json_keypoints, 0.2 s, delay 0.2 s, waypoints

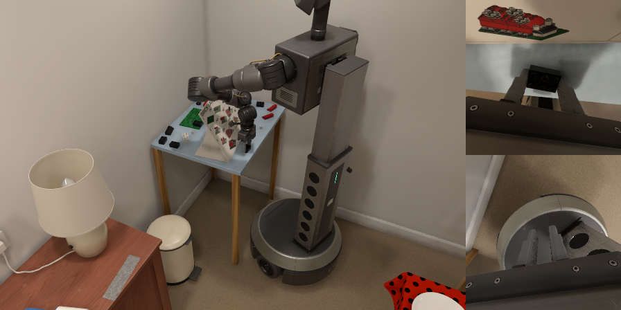R -71 -235 451, -16 0 -99, -89 43 15, 20. L 261 193 819, 0 0 -100, 26 -96 0, 46. Base. Camera -820 1314 2042, 56 -53 -63, -69 -73 0
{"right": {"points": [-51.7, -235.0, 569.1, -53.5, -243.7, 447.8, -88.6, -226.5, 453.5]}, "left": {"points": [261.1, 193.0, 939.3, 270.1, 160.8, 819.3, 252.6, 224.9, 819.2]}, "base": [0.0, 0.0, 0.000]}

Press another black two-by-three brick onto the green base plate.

{"right": {"points": [-49.5, -235.0, 568.7, -52.8, -243.8, 447.4, -87.9, -226.6, 453.6]}, "left": {"points": [261.9, 193.0, 956.0, 269.6, 165.7, 836.1, 254.8, 220.0, 836.0]}, "base": [0.3, 0.0, 0.001]}
